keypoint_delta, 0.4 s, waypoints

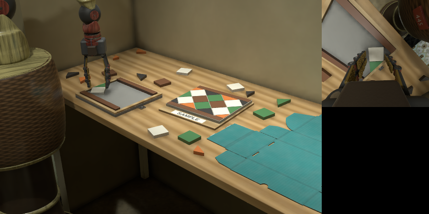R -282 653 1613, 0 100 0, -100 0 4, 61. Base. Camera 709, -2 43 90, 100 5 0

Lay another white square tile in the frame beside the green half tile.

R558471533503501517496501484 B500500500
